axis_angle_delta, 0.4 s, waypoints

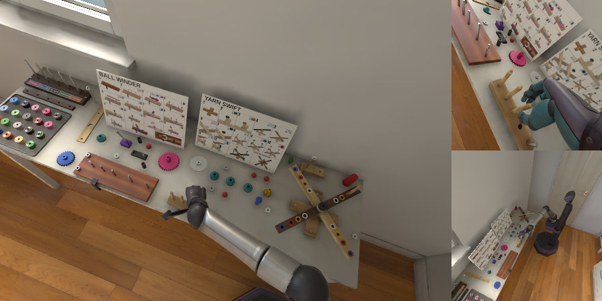R 399 582 99, 0 0 -100, 87 50 0, 21, tips 16 28 124, 24 64 125, 6 64 125, -10 41 66, -21 39 59. Base. Camera 120 439 1058, 50 9 -86, 33 -94 10

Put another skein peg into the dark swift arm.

position: 0.0 0.0 0.0; rotation: 0.10 -0.63 -0.77 0.1; gripper: 1.0; thumb: -0.1 0.4 0.1; index: 0.0 -0.8 0.0; middle: 0.0 -0.8 0.0; ring: 0.0 0.1 -0.1; little: 0.0 0.0 -0.1
base: 0.0 -0.1 0.0
